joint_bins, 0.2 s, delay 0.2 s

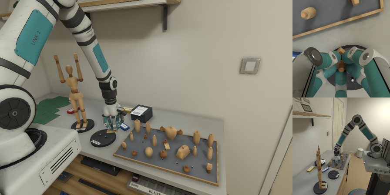R joints 4 36 119 0 25 -106, 503 -28 107, 0 0 -100, -22 98 0, 15, tips 0 -15 147, 14 -5 147, 9 13 146, -9 12 147, -14 -5 147. Torso joints 801. Camera -141 -408 600, 88 26 -41, 26 -96 -4

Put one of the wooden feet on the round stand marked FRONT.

123 129 127 131 128 101 0 128 128 128 128 128 128 128 128 128 128 128 128 128 128 128 128
